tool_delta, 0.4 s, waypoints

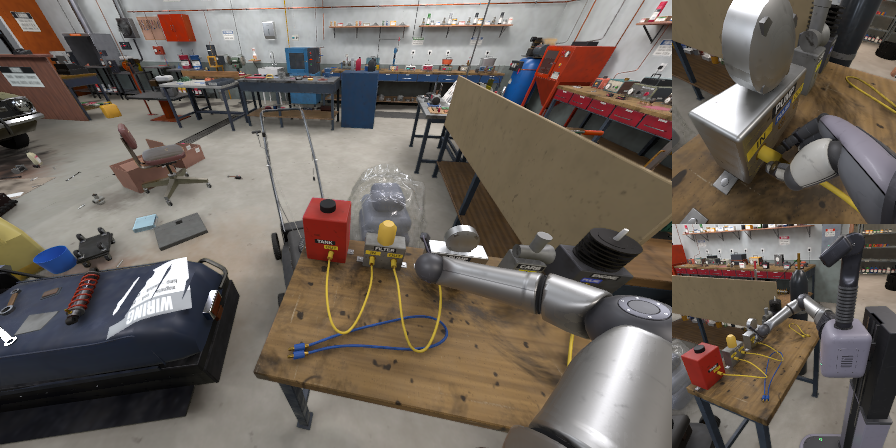R 313 558 448, -3 79 62, 98 13 -12, 4, tips 12 28 103, 13 51 105, 5 38 53, -8 36 47. Base. Camera 614, 0 64 77, 100 0 0

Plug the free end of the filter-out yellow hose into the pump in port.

R503500503526502518496t506526488i505473486m500500500r500500500
